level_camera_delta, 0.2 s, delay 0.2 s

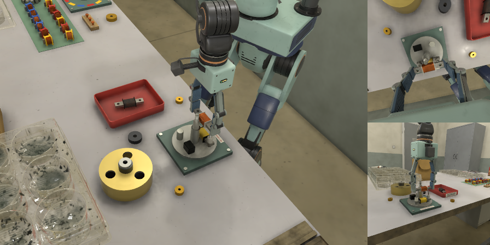R 90 658 677, 0 100 1, -51 -1 86, 83. Base. Camera 755, 4 71 70, 100 -5 0

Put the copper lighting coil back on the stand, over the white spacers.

R501518500500500500493 B500500500
